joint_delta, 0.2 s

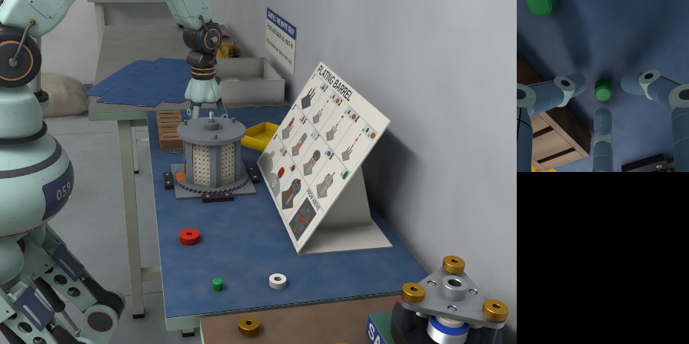R joints -40 31 114 -11 29 92, 320 295 23, 0 0 -100, 75 -66 0, 36, tips 0 -25 146, 23 14 146, -22 13 147. Torso joints 260. Base. Camera 585 -1061 556, -8 90 -43, 99 10 3

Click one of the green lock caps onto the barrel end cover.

R501506502497492502492t500506499i494496498m507495497 B500500500
